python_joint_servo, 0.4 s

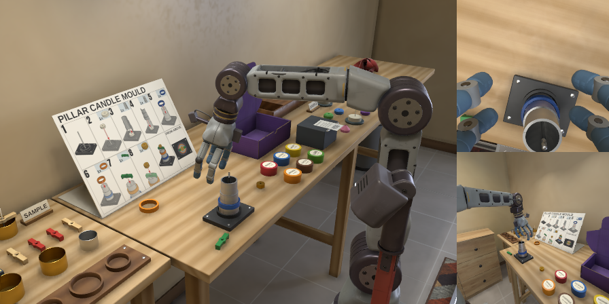R joints -20 -6 98 0 73 94, 698 150 143, 24 8 -97, 28 -96 -1, 69, tips 19 -43 147, 18 42 147, -18 42 147, -18 -42 146. Torso joints 34. Base. Camera 55 976 695, 52 -74 -43, -82 -58 0
arm.servo_j([-0.352, -0.098, 1.708, -0.006, 1.277, 1.647])
arm.gripper.move(0.069)
arm.move_thumb(0.019, -0.043, 0.147)
arm.move_index(0.018, 0.042, 0.147)
arm.move_middle(-0.018, 0.042, 0.147)
arm.move_ring(-0.018, -0.042, 0.146)
torso.move(0.034)
base.move(0.000, 0.000, 0.000)

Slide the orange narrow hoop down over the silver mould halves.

arm.servo_j([-0.366, -0.006, 1.752, -0.012, 0.892, 1.621])
